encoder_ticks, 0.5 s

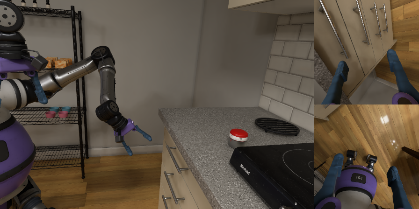R joints 135 4 -105 69 -44 97 -118, 445 10 1087, 0 0 -100, 0 -100 0, 100. L joints -46 134 28 113 -115 64 22, 533 410 824, 45 45 -77, -55 -54 -63, 90. Torso joints 71. Camera 1007 -222 1272, -51 80 -31, 84 55 6
3589,2092,857,2835,1546,3155,710,100,1520,3575,2367,3329,745,2776,2302,90,71

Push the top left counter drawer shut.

done
